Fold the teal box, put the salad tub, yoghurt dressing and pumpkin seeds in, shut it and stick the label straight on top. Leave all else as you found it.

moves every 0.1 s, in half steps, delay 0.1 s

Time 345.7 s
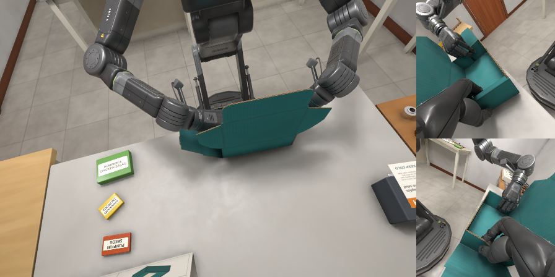C561 R491653346500598521599497513000t516539625i524550626m505551621r490531579l482532572e408604379 L548660348503600500598497518004t515463624i520444624m504443624r488441621l473441609e601617419

L503498501496500524500t503474488
L502498499495500519500
L500498500497500511500
hold
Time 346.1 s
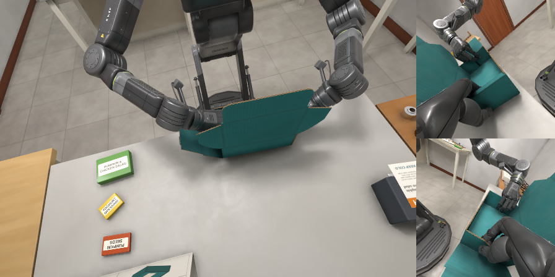C561 R491653346501598521599497513000t516539625i524550626m505551621r490531579l482532572e408604379 L548660348486599497597514517004t515462623i522444625m505443625r488441621l472440609e602619423

hold
L496496500488500496500t503478491i498511495
L497496502474498492500t502483493i499508496m500508496r500501500
L495494503467498492500t501487495i499507497m500507496
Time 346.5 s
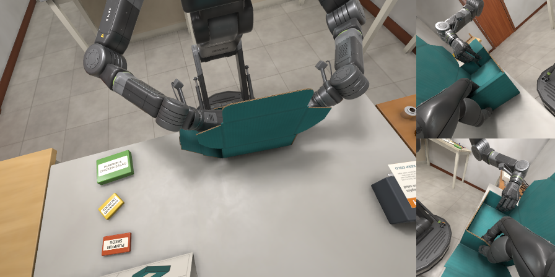C561 R491653346500598521599497513000t516539625i524550626m505551621r490531579l482532572e408604379 L548660348486599494598515517004t515462623i521443625m505443625r488441621l472440609e602620424

L497494502466498490500t501489497i500506498m500506497l501501500
L497496502466498490500t500491497i499505499
L497498502466498490500t500491497i500504499m500505497
L498496504468498489500t500491497i500503499
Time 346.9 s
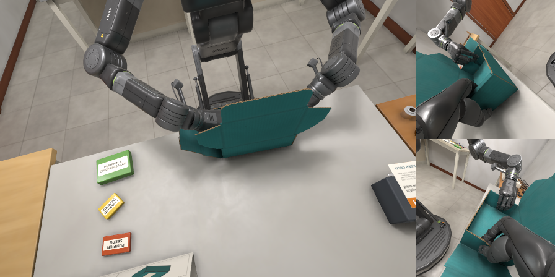C561 R490653346501598521599497513000t516539625i524550626m505550621r490531579l482532572e408604379 L548659348494596471598511515005t515463624i521444624m505443624r488441621l473440609e605621432

L498496504468498489500i500502499
L498498504466500490500t500492497
L497500502466500490500
L498500501467498487500t500492498i500502500l499500500
